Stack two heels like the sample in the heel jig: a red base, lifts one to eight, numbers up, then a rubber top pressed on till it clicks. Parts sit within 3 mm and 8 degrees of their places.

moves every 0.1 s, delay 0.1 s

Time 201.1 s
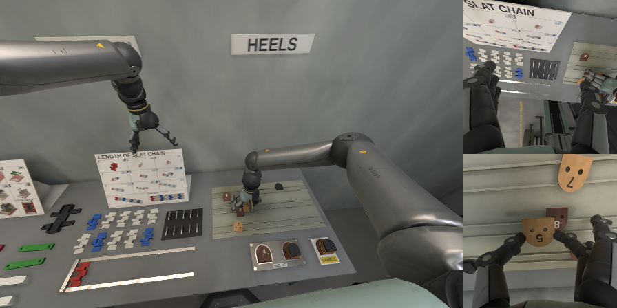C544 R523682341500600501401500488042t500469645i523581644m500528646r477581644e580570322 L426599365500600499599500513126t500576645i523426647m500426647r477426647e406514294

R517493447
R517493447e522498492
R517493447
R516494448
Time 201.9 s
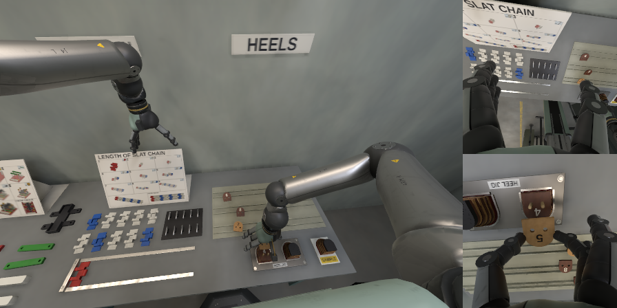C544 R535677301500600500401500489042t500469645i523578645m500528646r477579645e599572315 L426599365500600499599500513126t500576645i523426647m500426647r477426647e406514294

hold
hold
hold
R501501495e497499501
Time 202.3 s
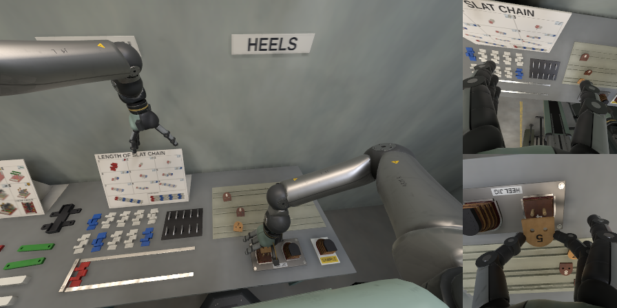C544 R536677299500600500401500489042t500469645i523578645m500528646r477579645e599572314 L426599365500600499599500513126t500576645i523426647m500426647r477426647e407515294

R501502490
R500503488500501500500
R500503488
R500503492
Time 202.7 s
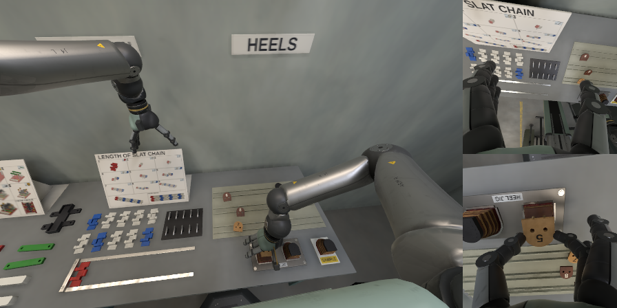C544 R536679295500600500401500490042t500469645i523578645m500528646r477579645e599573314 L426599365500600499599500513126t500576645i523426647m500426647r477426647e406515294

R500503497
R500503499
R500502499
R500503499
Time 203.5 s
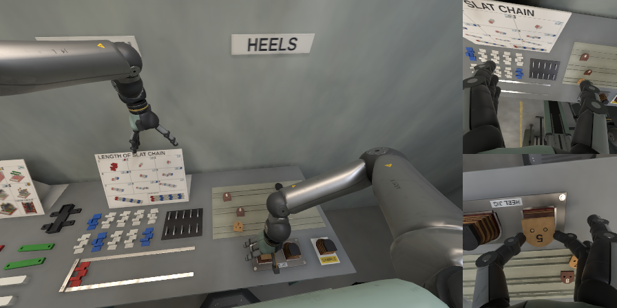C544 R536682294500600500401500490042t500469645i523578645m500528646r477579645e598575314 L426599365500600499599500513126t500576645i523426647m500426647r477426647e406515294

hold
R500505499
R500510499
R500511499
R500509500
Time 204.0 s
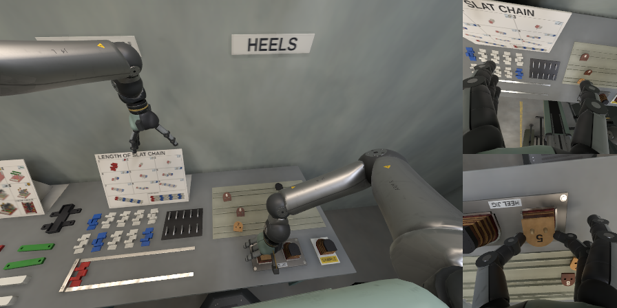C544 R536684294500600500401500490042t500469645i523578645m500528646r477579645e598577313 L426599365500600499599500513126t500576645i523426647m500426647r477426647e406515294

R500505499
hold
hold
Rt500513497m500481495r500499500
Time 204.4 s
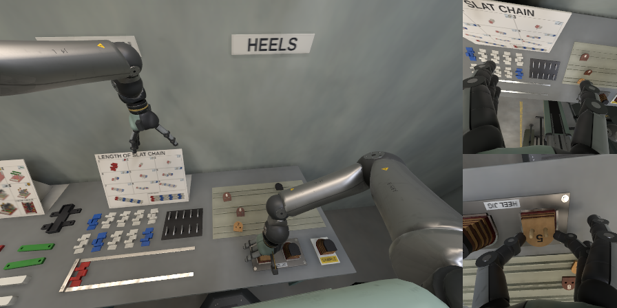C544 R536686294500600500401500490042t500469645i523578645m500528646r477579645e598578313 L426599365500600499599500513126t500576645i523426647m500426647r477426647e406515294

Rt500504499m500493499
Rt500499500m500500501r500501500
Rm500501500r500501500
R500500499500500499500t500499500
Rt500499500m500500499
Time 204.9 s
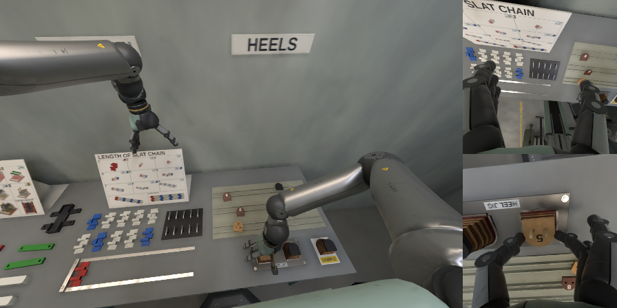C544 R536686294500600500401500490046t500467645i523578645m500530647r477579645e598578313 L426599365500600499599500513126t500576645i523426647m500426647r477426647e406515294

Rt500497500m500502500
Rt500496500m500503500
Rt500496500m500503500
Rt500498500i500506497r500505497
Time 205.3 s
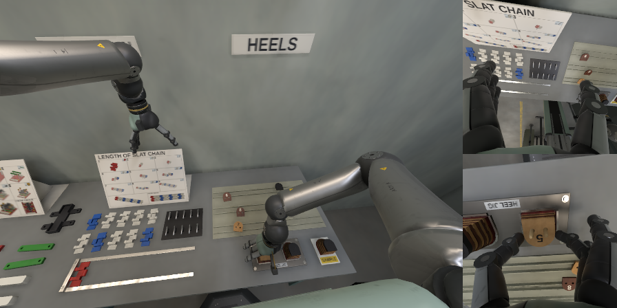C544 R536686294501600500401501490049t500465645i523578645m500532646r477579645e597579313 L426599365500600499599500513126t500576645i523426647m500426647r477426647e406515294

R500499500i500514492r500513492
R499495504i500516490m500501500r500514492
R496490510501499500500i500516490r500513491
R488487522502499500500i500512491r500511492
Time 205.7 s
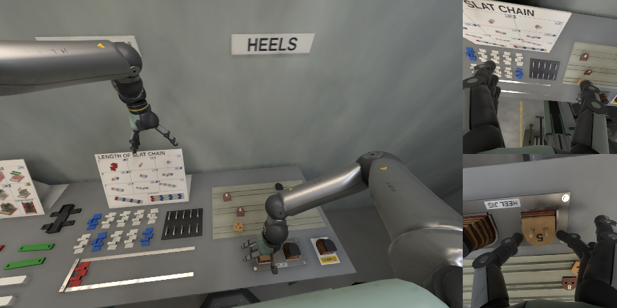C544 R536686295501600500401501490053t500463645i523589639m500534646r477589639e597578313 L426599365500600499599500513126t500576645i523426647m500426647r477426647e406515294

R481488533503499500500i500508494r500509493e484487512
R476492540503499500500i500503497e478489513
R474496542502499500500i500504496r500504497e477492512
R473498542502499500500i500503497
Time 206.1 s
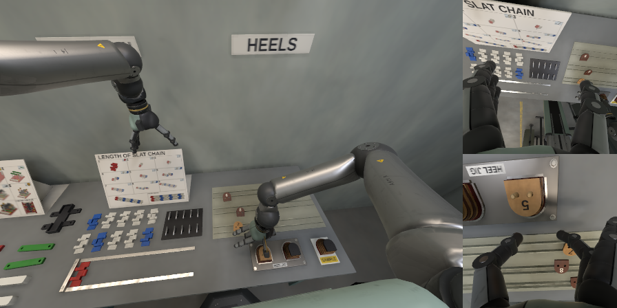C544 R529682308501600503401501488053t500463645i523600632m500534646r477600631e591574318 L426599365500600499599500513126t500576645i523426647m500426647r477426647e406515294

R472497542503498500500
R473498541503498500500i500503498
R473498542503499501500
R474498542503499501500i500503497e471497507
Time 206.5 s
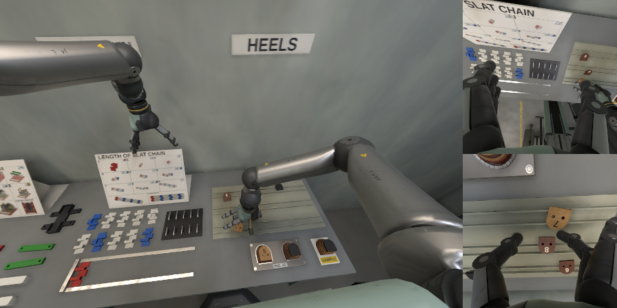C544 R517681327501600506401502486053t500463645i523600632m500534646r477603629e580572322 L426600365500600499599500513126t500576645i523426647m500426647r477426647e406515294

R473498542504499500500e467495507
R473498542504499500500
R473498541503499500500
R475499540502499500500
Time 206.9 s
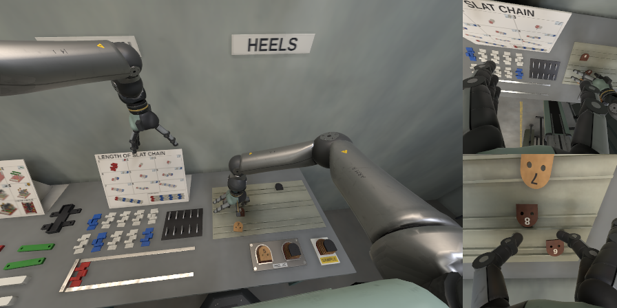C544 R506681346501599511401502485053t500463645i523602629m500534646r477603629e567571324 L426600365500600499599500513126t500576645i523426647m500426647r477426647e406515293

R478500535503499500500
R485502524503499501500
R492504513502499501500
hold
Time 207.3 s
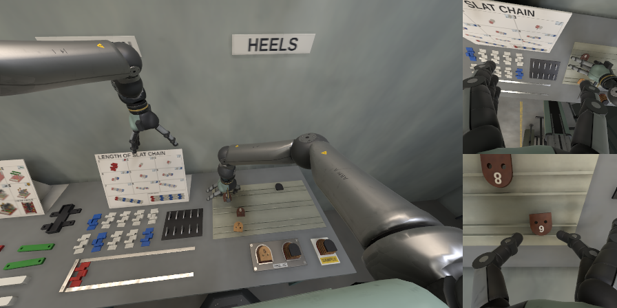C544 R496681361500599514401503483053t500463645i523603629m500534646r477603629e554572324 L426600365500600499599500513126t500576645i523426647m500426647r477426647e407514293

R500500500
R501499499501500500500
hold
R500500498t500501500m500499500
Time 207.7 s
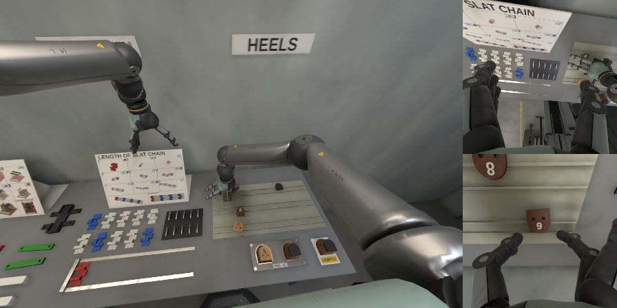C544 R495682363500599515401502483053t500463645i523603629m500534646r477603629e553573324 L426599365500600499599500513126t500576645i523426647m500426647r477426647e406514293

R500505498t500505500m500495500
R501510498500499500500
R501514499
R501516499t500505500m500495500
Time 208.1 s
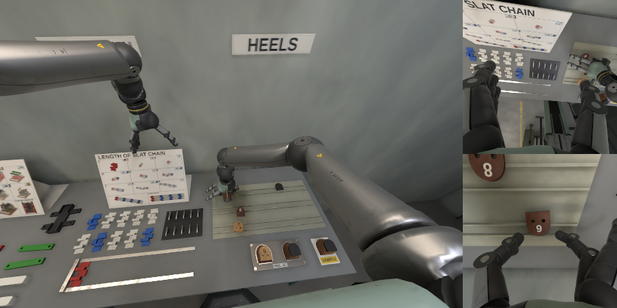C544 R495685363500599515402503482048t500466645i523603629m500531646r477603629e552575324 L426600365500600499599500513126t500576645i523426647m500426647r477426647e407514293

R501514498
R501509499t500501500m500499500
R500504499t500505499i500498502m500493498r500499501
Rt500501500i500500501m500499500r500500499
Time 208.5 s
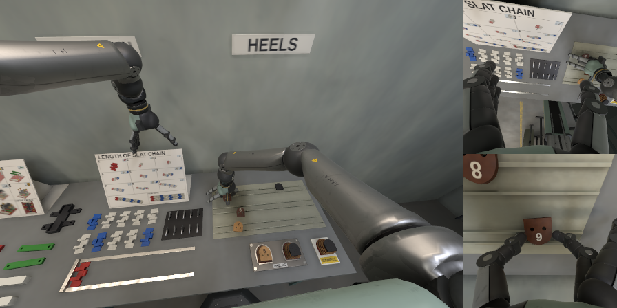C544 R495691363500599515402503482040t500470645i523603629m500527646r477603629e550578323 L426600365500600499599500513126t500576645i523426647m500426647r477426647e407514293

Rt500503500m500496500r500499500
Rt500505499i500497502m500493499r500498502
Rt500507499i500496503m500491498r500498501
Rt500508498i500497503m500490497r500499501
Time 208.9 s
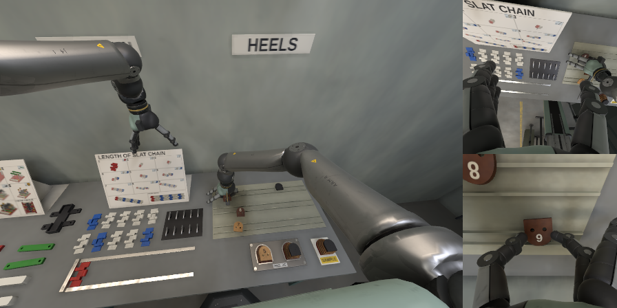C544 R495691363500599515402503482035t500471645i523601631m500524646r477599633e550579323 L426599365500600499599500513126t500576645i523426647m500426647r477426647e406514294

Rt500507498m500490497
Rt500507498i500501499m500490497r500496503
Rm500489497r500498502
R502499499t500508498i500499501m500487496
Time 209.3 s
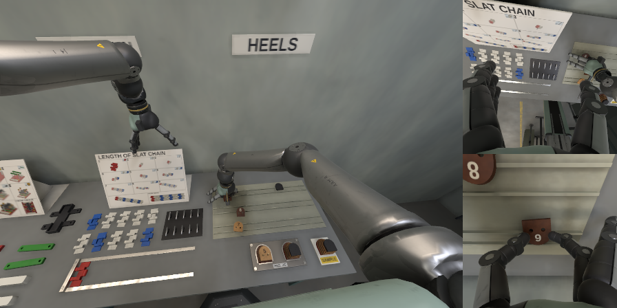C544 R495691363500599515402503482028t500475644i523597634m500521645r477598634e550579323 L426600365500600499599500513126t500576645i523426647m500426647r477426647e407515294

Rt500509498i500497502m500486496r500498501
R501498500t500510497m500485495r500498501
R501496499t500511497m500484494r500498501
R501491498499500500500t500512496i500497502m500483493r500496503
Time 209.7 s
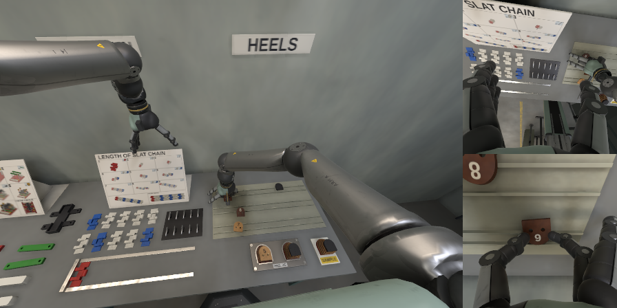C544 R495691363500599515402503482028t500475644i523594636m500520646r477594636e550578323 L426600365500600499599500513126t500576645i523426647m500426647r477426647e407515294

R503486495498500500500t500513496i500496503m500481493r500494504
R509482486497501500500e513487504
R517481475496501500500t500515495i500496502m500479491e522485505
R523484465495501500500i500498501m500478491r500497502
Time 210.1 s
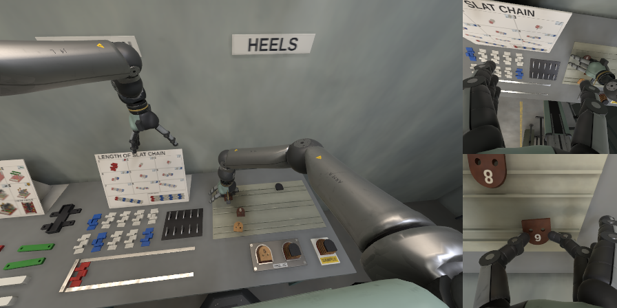C544 R497685360500599512402502483028t500475644i523591639m500520646r477589639e554575324 L426599365500600499599500513126t500576645i523426647m500426647r477426647e407514293

R526489459495501500500t500516495i500498501m500477490r500497502
R527492458495502500500t500517494i500496502m500475489r500497502
R527493458494502500500
R528494457494501499500t500519494i500496502m500473488
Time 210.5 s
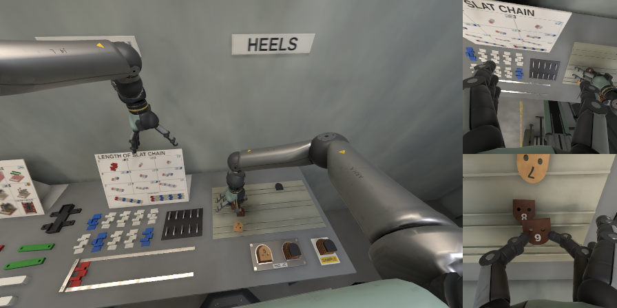C544 R507680344500600506401501484028t500475644i523588640m500520646r477586641e569571324 L426599365500600499599500513126t500576645i523426647m500426647r477426647e406514293

R527494458495501499500t500519493i500497502m500472487r500499500e527497495
R527494457494501499500t500520492i500497502m500471486e526497494
R527493458494501499500t500521492m500470485r500498501e526497493
R527494458495502499500t500522491i500497501m500469484r500496502e528500491
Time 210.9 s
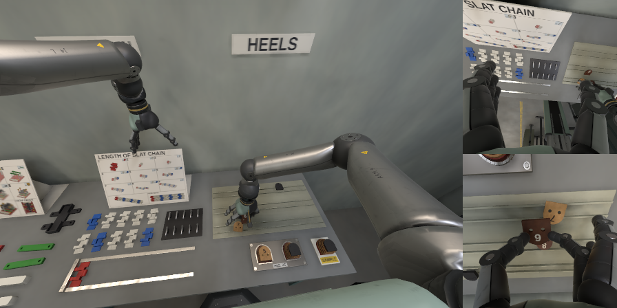C544 R518678325501600498401500486028t500475644i523583643m500520646r477584642e582570322 L426599365500600499599500513126t500576645i523426647m500426647r477426647e406514294

R527494458495502500500t500523491m500468484e526500490
R526495459495501500500i500498501m500467483r500496502
R524496463496500499500
R518499472496501499500t500524490i500498501m500466482r500498501
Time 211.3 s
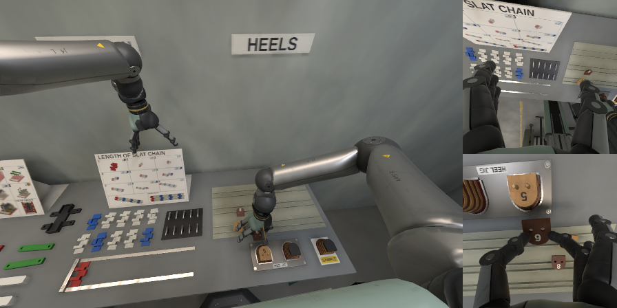C544 R530675307501600491401500488028t500475644i523580644m500520646r477581644e594570317 L426599365500600499599500513126t500576645i523426647m500426647r477426647e406514294

R511501482496501499500
R504501491
R501500497
hold
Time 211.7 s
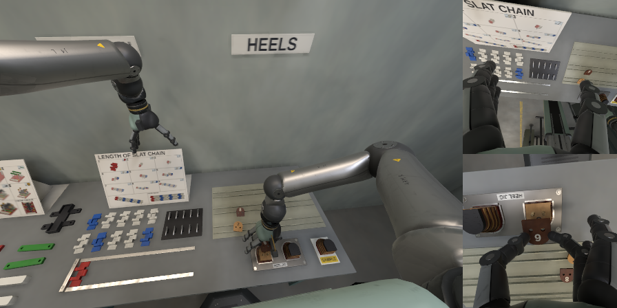C544 R535675299502599486401500489028t500475644i523578645m500520646r477579645e599571315 L426599365500600499599500513126t500576645i523426647m500426647r477426647e406515294

hold
R499500496502500500500
R499500493504500500500
R500501489507501500500
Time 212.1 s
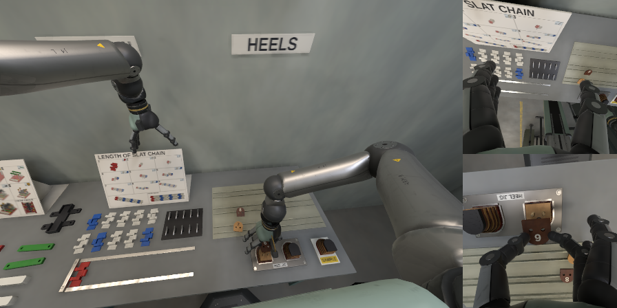C544 R535675298502599487401500489028t500475644i523578645m500520646r477579645e599571314 L426599365500600499599500513126t500576645i523426647m500426647r477426647e406514294

R500502486508501501500
R500502487507500501500
R500502491505500500500
R499502495503500500500
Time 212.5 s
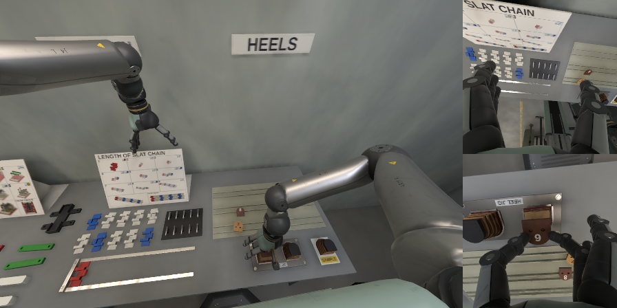C544 R535676294501600497401501490028t500475644i523578645m500520646r477579645e598574314 L426599365500600499599500513126t500576645i523426647m500426647r477426647e406514294

R499502498
R500503499
R500503499
R501503498
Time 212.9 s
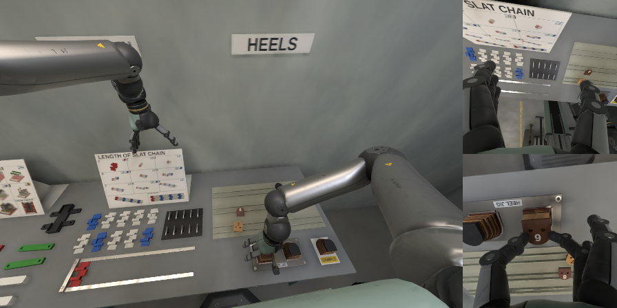C544 R535678293501600500401501490028t500475644i523578645m500520646r477579645e598575314 L426599365500600499599500513126t500576645i523426647m500426647r477426647e407514294

R500503498
R500502499
hold
hold
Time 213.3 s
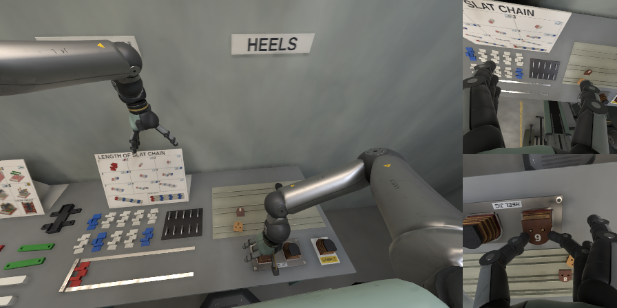C544 R535679293501600499401501490028t500475644i523578645m500520646r477579645e597576314 L426599365500600499599500513126t500576645i523426647m500426647r477426647e406514294

hold
R500504499
R500508499e497502500
R500508499
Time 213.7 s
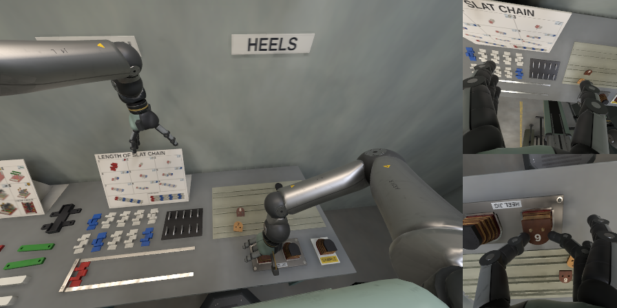C544 R535680293501600499401501490028t500475644i523578645m500520646r477579645e598577314 L426599365500600499599500513126t500576645i523426647m500426647r477426647e406515294

R500506500
R500504499
hold
hold
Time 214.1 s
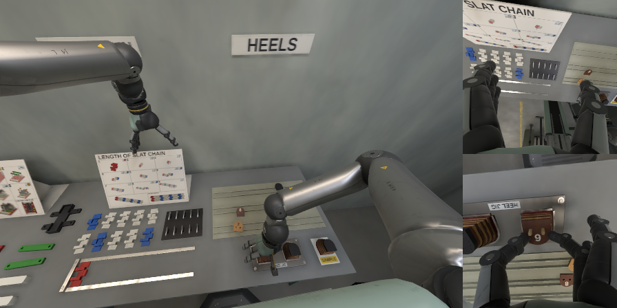C544 R535683293501600500401501490028t500475644i523578645m500520646r477579645e597578314 L426600365500600499599500513126t500576645i523426647m500426647r477426647e406515294

Rt500521492i500502499m500470485r500501499
Rt500509497i500511494m500486494r500511494
Rt500494500i500518490m500507500r500514492
Rt500489501i500515491m500514501r500518489
Rt500487501i500513491m500517502r500515490
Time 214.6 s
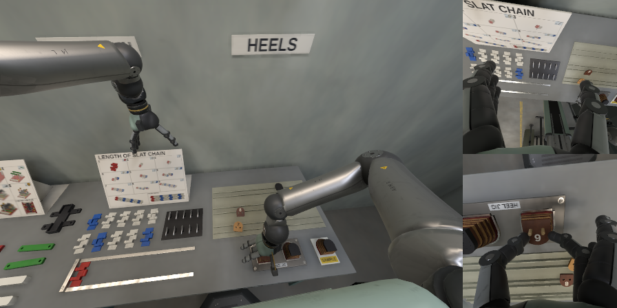C544 R535683293501600499401501490030t500474644i523591638m500521645r477589639e597578314 L426600365500600499599500513126t500576645i523426647m500426647r477426647e406515294

R500499499t500487501i500509493m500512501r500511492
Rt500490500i500507494m500504500
Rt500497500
Rt500501500
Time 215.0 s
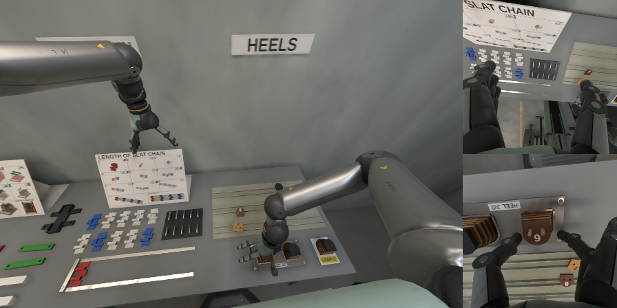C544 R535683293501600499401501490057t500461645i523601631m500535647r477602630e597578314 L426600365500600499599500513126t500576645i523426647m500426647r477426647e406515294

Rt500503500
Ri500503497
hold
R499496502
R497491507500501500500
R489489516
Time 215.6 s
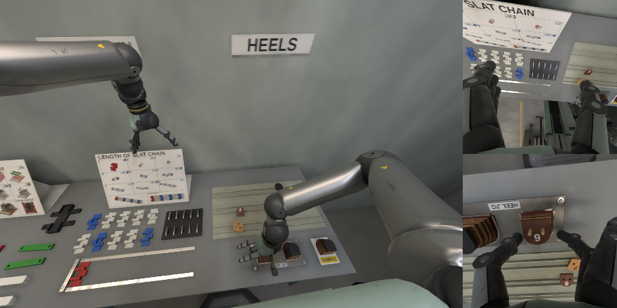C544 R535683293501600499401501490054t500463645i523601631m500535646r477603629e597578314 L426600365500600499599500513126t500576645i523426647m500426647r477426647e406515294

R478492527500501500500
R469496534501502500500
R463501537
R462504537500501500500e464499513
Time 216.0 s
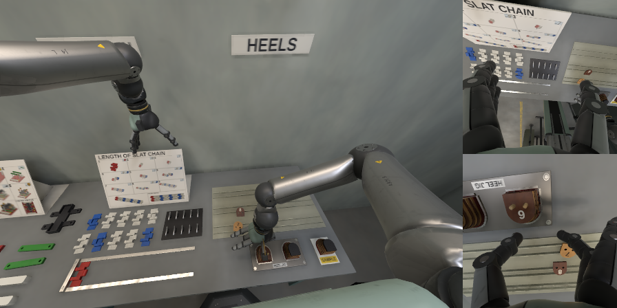C544 R526680304501600500400501492054t500463645i523601631m500535646r477603629e590575318 L426600365500600499599500513126t500576645i523426647m500426647r477426647e406515294

R464506535500501501500e465501510
R471506528501502501500e472504506
R482507517e481504503
R492505508
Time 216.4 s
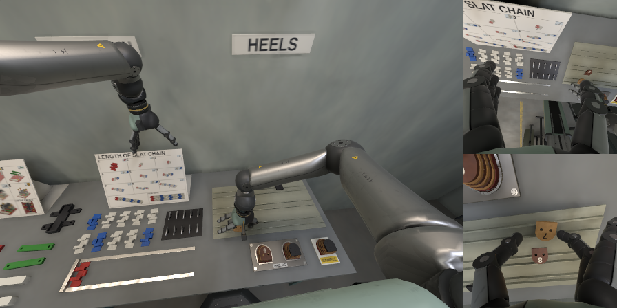C544 R512682319501600500400501494054t500463645i523601631m500535646r477603629e576576322 L426600365500600499599500513126t500576645i523426647m500426647r477426647e407514293

R498502502
hold
hold
hold
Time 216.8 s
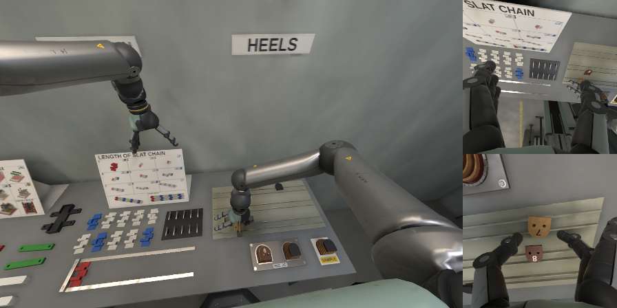C544 R509684322500600500400500495054t500463645i523601631m500535646r477603629e574576322 L426599365500600499599500513126t500576645i523426647m500426647r477426647e406515294

R501505499
R501511500
R501515500
R501517499
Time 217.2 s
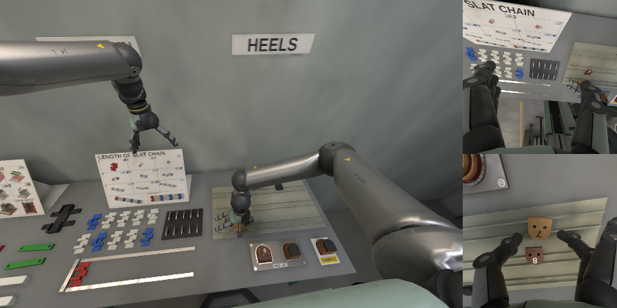C544 R510686322500600500400500495054t500463645i523601631m500535646r477603629e573578322 L426600365500600499599500513126t500576645i523426647m500426647r477426647e406515294

R501514499
R500509499
R500504499
hold
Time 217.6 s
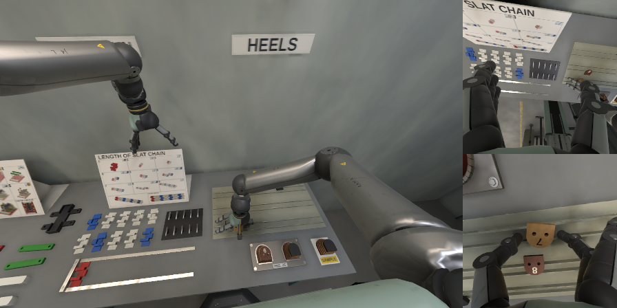C544 R510692322500600500400500495054t500463645i523601631m500535646r477603629e572582321 L426600365500600499599500513126t500576645i523426647m500426647r477426647e406515294

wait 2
Rt500503500i500502498m500497500
R500499499500501500500t500505500m500495500
hold
Rt500505500m500495500
